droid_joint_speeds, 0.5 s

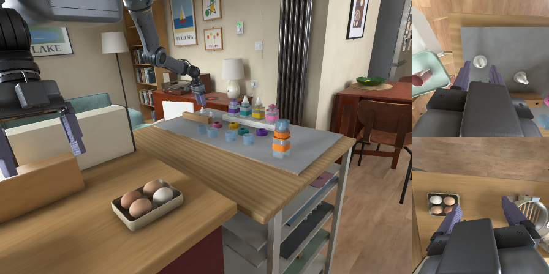R joints -12 -8 20 130 -12 -97 -10, 385 -341 279, 33 -9 -94, -2 -100 9, 94. L joints -20 23 96 52 -46 -58 15, -56 768 72, 8 18 -98, 91 -41 0, 45. Torso joints 714. Base. Camera 805 -491 436, -52 77 -37, 84 53 -7

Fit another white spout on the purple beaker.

[0.00, 0.00, 0.00, 0.00, 0.00, 0.00, 0.00, 0.00, 0.00, 0.12, -0.15, -0.42, 0.27, 0.29, -0.20, 0.52, 0.000, 0.000, 0.000, 0.000]
